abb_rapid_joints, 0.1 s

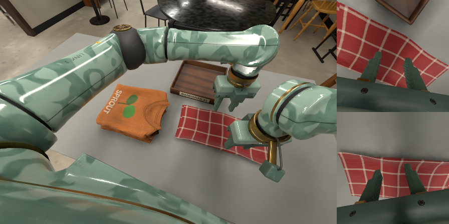R joints 109 35 -102 134 113 -95 106, 367 -111 80, 6 2 -100, -37 93 -1, 43. L joints 95 3 -85 81 123 -114 -43, 486 -50 80, -6 -2 -100, 37 -93 0, 43. Torso joints 236. Base. Camera 175 27 455, 49 21 -84, 39 -92 0
T_ROB_R: MoveAbsJ [109.1,35.2,-102.4,134.1,113.4,-95.5,106.2], vmax, fine, tool0;
T_ROB_R: g_MoveTo 43.0;
T_ROB_L: MoveAbsJ [94.6,3.1,-84.6,81.3,122.7,-114.0,-42.7], vmax, fine, tool0;
T_ROB_L: g_MoveTo 43.0;
Set_torso [235.9];
Set_base [0.0,0.0,0.0];

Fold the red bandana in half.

T_ROB_R: MoveAbsJ [109.7,31.7,-103.4,131.5,112.4,-93.6,116.0], vmax, fine, tool0;
T_ROB_R: g_MoveTo 46.0;
T_ROB_L: MoveAbsJ [92.9,-0.3,-83.0,76.8,121.7,-115.7,-52.8], vmax, fine, tool0;
T_ROB_L: g_MoveTo 46.0;
Set_base [-0.1,0.1,0.0];
